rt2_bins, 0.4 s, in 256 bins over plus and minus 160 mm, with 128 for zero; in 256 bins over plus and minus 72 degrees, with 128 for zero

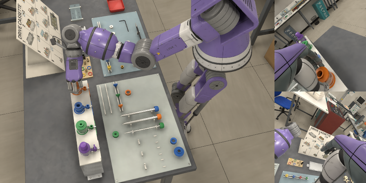R 355 3 480, 0 0 -100, 100 0 0, 96, tips 15 -12 123, 21 106 124, 4 106 125, -13 107 122. L 524 264 159, 0 0 -100, 16 -99 0, 36, tips 15 -20 125, 23 -72 126, 6 -71 125, -10 -40 66. Base. Camera 191 944 1141, 6 -57 -82, -99 -11 0

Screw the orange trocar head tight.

0 128 128 128 128 128 128 0 128 128 128 128 128 128 128 128 128 128 128 128 128 128 128 128 128 128 206 130 113 123 127 133 126 128 133 126 128 128 126 128 128 128
